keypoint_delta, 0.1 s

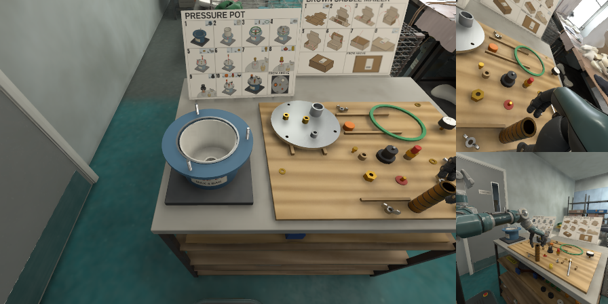R 484 410 227, 1 100 0, 46 0 89, 49, tips 15 15 124, 24 79 125, 6 79 125, -10 40 66, -21 39 60. Base. Head 0 52. Camera 533, 0 78 62, 100 0 0

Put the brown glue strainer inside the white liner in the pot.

R499510500498500497502500505t500499501i500500500m500500500r500500500l500500499 B500500500
